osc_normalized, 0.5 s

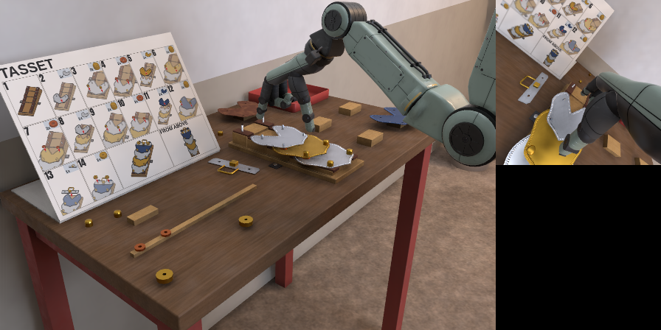R 560 40 886, 0 0 -100, 98 21 0, 82, tips 19 -13 147, 20 125 149, 8 52 92, -14 49 80. Base. Camera -190 783 1277, 69 -58 -43, -65 -76 -1

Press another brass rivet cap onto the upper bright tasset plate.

[-0.004, 0.125, -0.016, -0.009, 0.008, -0.048, -0.01, 0.001, 0.119, 0.003, -0.003, -0.083, 0.009, -0.001, 0.000, -0.006, 0.000, 0.000, 0.000, 0.000, 0.000, 0.000]
